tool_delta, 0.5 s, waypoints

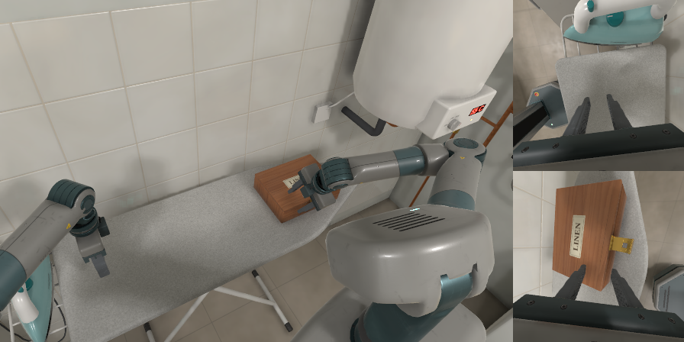R 203 861 757, -23 89 39, 46 45 -76, 60. L -336 836 479, 0 100 0, -51 0 86, 40. Base. Camera 1827, 6 70 71, 100 -8 0

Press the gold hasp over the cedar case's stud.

R534520454488499500447 L500500500500500500500 B500500500
